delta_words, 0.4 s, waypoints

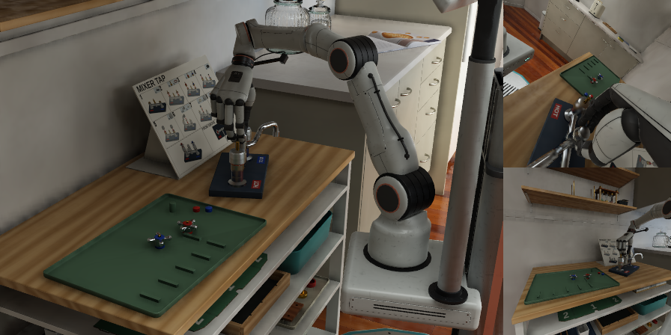R -24 718 1896, 1 100 -1, -34 0 -94, 24, tips 20 39 177, 34 86 179, 9 84 179, -14 57 93, -30 56 84. Base. Camera 857, 1 40 92, 100 -1 0

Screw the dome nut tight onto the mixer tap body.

R right 1 down 1 away 1 cw 25 close 19t505539487i496480493m499483491r500500496l501500496 B500500500
